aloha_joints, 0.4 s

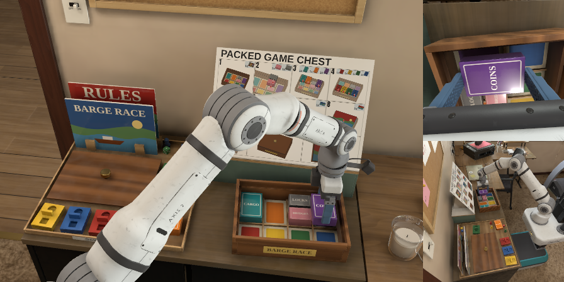R joints 45 47 82 -2 53 44, 499 -443 72, -5 0 -100, -100 -6 5, 90. Torso joints 438. Base. Camera -395 -282 1007, 76 12 -64, 15 -99 0
[0.779, 0.815, 1.426, -0.041, 0.934, 0.761, 0.82, 0.438, 0.000, 0.000, 0.000]

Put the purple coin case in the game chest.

[0.779, 0.840, 1.398, -0.042, 0.937, 0.768, 0.73, 0.438, 0.000, 0.000, 0.000]
